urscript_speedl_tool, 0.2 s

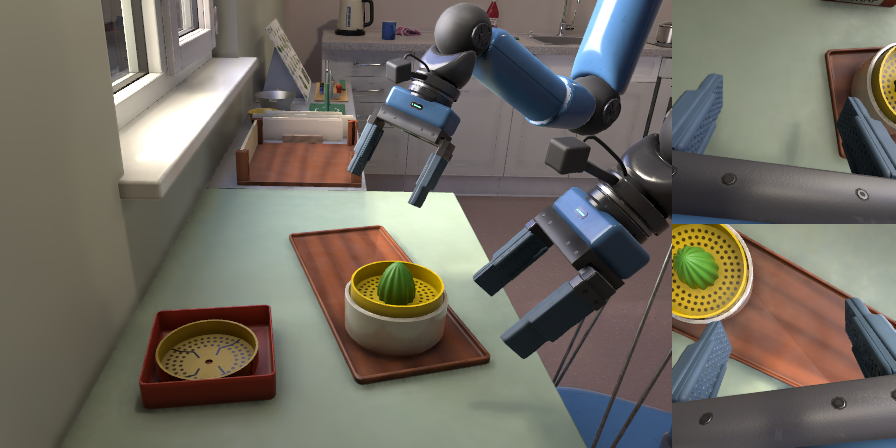R 76 276 763, -43 87 -25, -77 -21 60, 94. L 165 292 469, -67 74 -1, -2 0 100, 94. Camera 1150, 1 41 91, 100 -2 0

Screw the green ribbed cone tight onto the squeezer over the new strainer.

halt
